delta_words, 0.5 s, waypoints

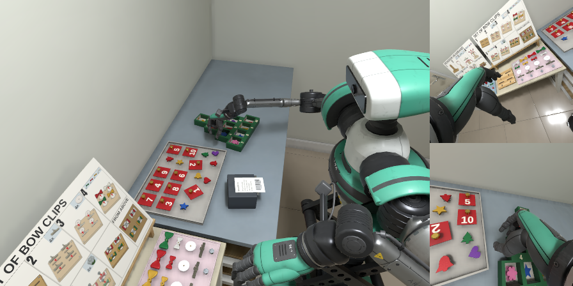R -8 840 1067, -14 98 -14, -68 1 73, 16, tips 15 25 124, 15 68 126, 6 44 74, -10 40 67, -21 39 60. L 103 567 267, 1 100 0, 100 -1 -9, 96, tips 15 12 123, 21 -106 124, 4 -106 125, -13 -107 122, -28 -104 102. Base. Camera 928, 0 64 77, 100 0 0

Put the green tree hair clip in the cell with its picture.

R left 34 down 18 near 62 tipaway 6 cw 15 tipright 8 open 1t500499500i500499500m499500500r500500499l500499500 L right 0 tipaway 0 B500500500
